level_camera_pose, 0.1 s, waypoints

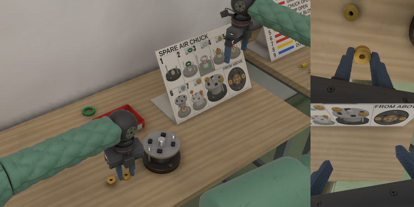R 304 741 1201, 0 100 0, 67 0 75, 110. L -97 899 745, 0 100 0, 89 0 45, 29. Camera 986, 0 64 77, 100 1 0
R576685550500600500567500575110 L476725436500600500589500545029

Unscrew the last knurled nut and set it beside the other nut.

L472735430500600500589500545019
